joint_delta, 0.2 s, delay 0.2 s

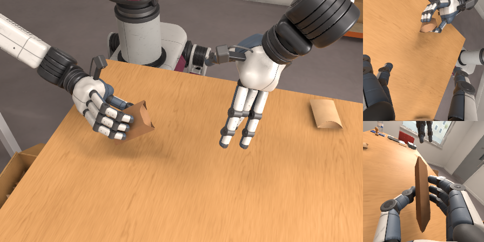R joints 120 8 58 98 -41 30 21, 636 215 107, 40 90 -16, 84 -29 47, 20, tips 0 -20 145, 23 17 147, 0 18 146, -23 17 146. L joints 145 67 67 78 -46 -94 42, 607 398 211, -7 -55 -83, -85 -40 34, 126, tips 0 76 145, 23 -103 129, 0 -74 146, -23 -102 129. Torso joints 75. Camera 1081 456 643, -66 -18 -73, -27 96 0

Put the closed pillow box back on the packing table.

R509505542423393256523485t500507498i500497499m500495498r500497499 L500498500499500499500500t500500500i500500500m500500500r500500500
